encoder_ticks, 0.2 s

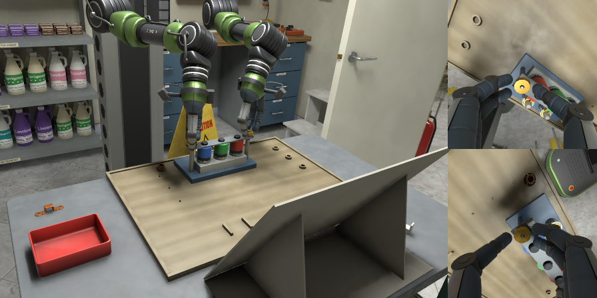R joints -19 20 74 -29 -70 -127, 613 -87 119, -5 3 -100, -87 50 6, 29, tips 0 -24 146, 12 23 147, -12 23 147. L joints -9 19 74 31 -69 125, 614 84 121, -1 1 -100, 51 -86 -2, 28, tips 0 23 145, 12 -22 146, -12 -22 147. Torso joints 842. Base. Camera 1354 -480 523, -74 49 -45, 52 85 7
1835,2276,2884,1723,1253,602,29,0,-24,146,12,23,147,-12,23,147,1946,2267,2895,2405,1259,3470,28,0,23,145,12,-22,146,-12,-22,147,842,0,0,2048

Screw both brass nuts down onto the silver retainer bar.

1866,2246,2924,1896,1368,260,30,0,-23,145,12,23,147,-12,22,147,1909,2227,2947,2204,1398,3844,28,0,23,145,12,-22,146,-12,-22,147,842,0,0,2048
